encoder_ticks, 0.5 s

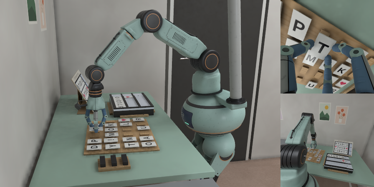R joints -10 46 84 -2 43 106, 557 101 56, 1 -1 -100, -8 -100 0, 38, tips 0 -41 147, 17 11 146, -17 12 147. Torso joints 290. Base. Camera 612 1329 541, -20 -94 -26, -98 21 0
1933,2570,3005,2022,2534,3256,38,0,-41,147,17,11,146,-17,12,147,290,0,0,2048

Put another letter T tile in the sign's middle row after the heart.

2037,2454,3141,2059,2512,3125,24,0,-33,145,17,7,146,-17,9,146,290,0,0,2048
